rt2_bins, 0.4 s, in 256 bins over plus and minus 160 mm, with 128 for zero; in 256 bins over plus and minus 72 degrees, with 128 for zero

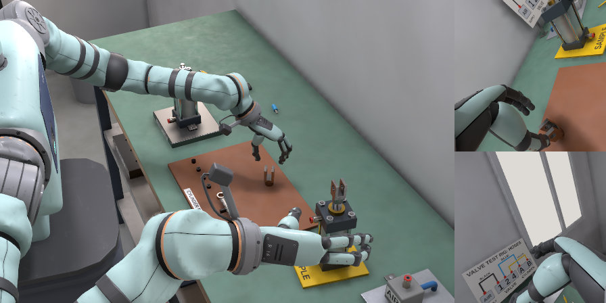R 411 -419 491, 72 57 -39, 63 -77 4, 81, tips 13 -10 103, 18 89 104, 3 90 105. L 531 196 96, 0 0 -100, -92 39 0, 44, tips 13 -11 105, 18 -67 105, 3 -68 105. Base. Camera 161 -938 1066, 18 76 -62, 97 -25 -3

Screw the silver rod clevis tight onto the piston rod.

0 128 128 128 128 128 128 0 128 128 128 128 128 128 128 128 128 129 128 113 128 128 128 115 128 128 128 128 128 128 128 128 128 128 128 128
